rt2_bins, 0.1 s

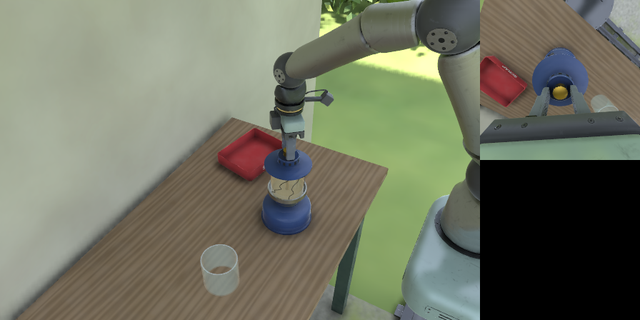R 491 33 247, 0 0 -100, -65 76 0, 37. Base. Camera 117 798 940, 43 -63 -65, -85 -53 -5

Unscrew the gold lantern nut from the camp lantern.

0 128 128 128 128 128 129 222 128 128 128
